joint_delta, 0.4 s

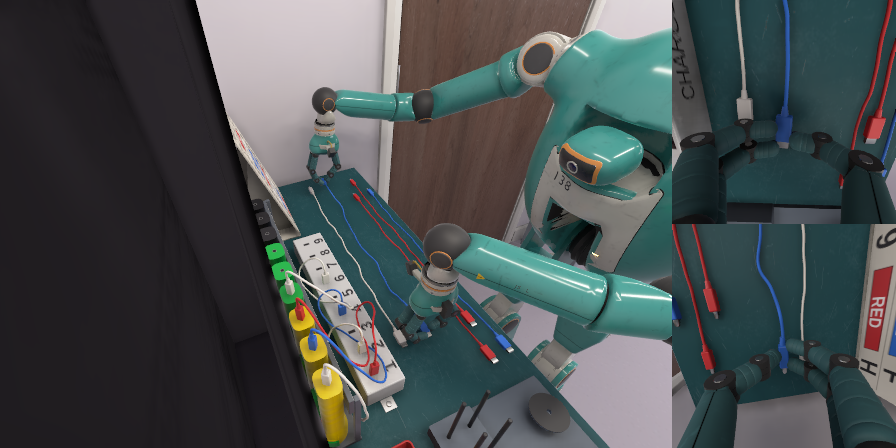R joints 25 55 9 75 54 -98 -2, 437 -565 59, 11 5 -99, 99 -13 11, 4, tips 0 -11 144, 12 10 146, -12 10 146. L joints 67 14 -52 68 54 -94 50, 493 -8 25, 1 -1 -100, -99 13 -1, 9, tips 0 14 129, 12 -14 130, -12 -12 131. Torso joints 483. Base. Camera 808 253 633, -34 -68 -65, -88 47 -4

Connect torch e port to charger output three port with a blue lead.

R477442599613568519602496t500527483i500477488m500478488 L508530523561531477527491t500492495i500506497m500507496 B500500500
